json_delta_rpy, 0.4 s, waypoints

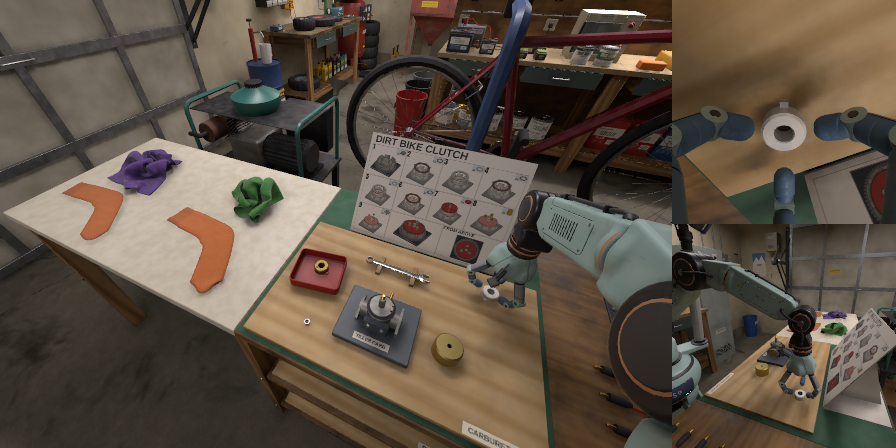R 573 193 38, 1 0 -100, 67 74 1, 51, tips 0 -33 134, 29 17 134, -29 17 135. Base. Camera 41 261 615, 57 45 -69, 62 -78 0

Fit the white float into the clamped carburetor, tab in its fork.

{"arm": {"position": {"x": -0.7, "y": -0.5, "z": -23.1}, "rotation": {"roll": 0.0, "pitch": 0.0, "yaw": -0.1}, "thumb": {"thumb_x": 0.0, "thumb_y": -0.1, "thumb_z": 0.0}, "index": {"index_x": -0.5, "index_y": 0.3, "index_z": 0.1}, "middle": {"middle_x": -0.2, "middle_y": 0.2, "middle_z": 0.1}}, "base": {"forward": -0.3, "left": -0.2, "turn_left": 0.0}}
